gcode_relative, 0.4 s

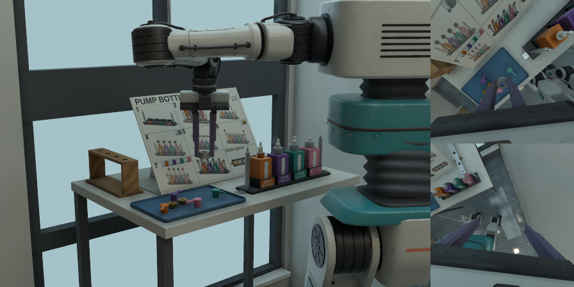R 315 -199 421, 0 0 -100, 0 -100 0, 128. L 279 415 134, 0 1 -100, -7 -100 -1, 29. Base. Camera -1168 563 465, 97 -12 -21, -12 -99 0

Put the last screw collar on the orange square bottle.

T2 G91 G1 X36.6 Y-79.1 Z21.1 A-0.1 B-0.3 C39.9 S0.0
